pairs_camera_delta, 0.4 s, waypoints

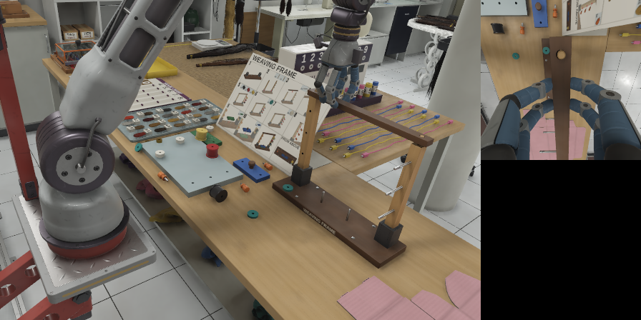R 234 -152 972, -5 86 51, 79 -27 55, 18, tips 19 -16 145, 18 18 146, -18 18 145, -18 -17 145. Base. Camera 648, 8 -86 -51

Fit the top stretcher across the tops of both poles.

position x=-1 y=+12 z=+6 rotation rx=-0.2 ry=-0.2 rz=+0.2 grip=-15 thumb thumb_x=+0 thumb_y=+36 thumb_z=-23 index index_x=+0 index_y=-50 index_z=-37 middle middle_x=+0 middle_y=-49 middle_z=-37 ring ring_x=+0 ring_y=+48 ring_z=-36 | base forward=+0 left=+0 turn_left=+0.0
